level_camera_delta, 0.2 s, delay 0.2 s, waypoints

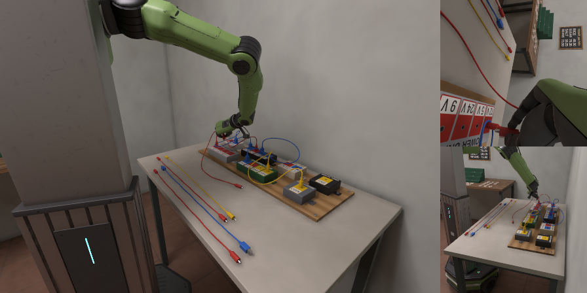R 13 325 1005, 6 62 78, -100 2 6, 0, tips 15 39 123, 17 62 127, 7 44 64, -10 38 58. Base. Camera 1258, -1 36 93, 100 2 0

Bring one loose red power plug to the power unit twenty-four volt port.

R509541494506525507500t502512495i501486495m500500500r500500500 B500500500
